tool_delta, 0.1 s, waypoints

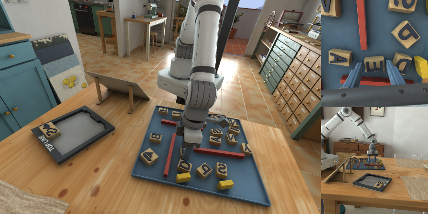R 121 425 340, 0 100 -1, -6 -1 -100, 50. Base. Camera 460, 5 59 80, 100 -8 0

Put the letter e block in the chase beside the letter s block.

R500500500500500501483 B500500500
